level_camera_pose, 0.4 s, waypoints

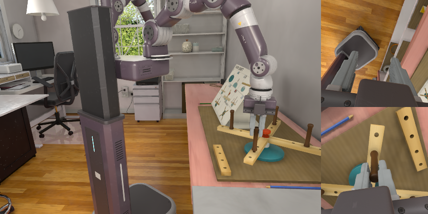R 318 315 680, 1 100 2, -93 0 37, 17. L -40 159 1515, 0 100 0, 100 0 -3, 56. Base. Camera 472, -1 30 95, 100 4 0
R580579420501600502407500537017 L490540629500600500600500497056 B500500500

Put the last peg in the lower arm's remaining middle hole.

R579583420502600504407500537011
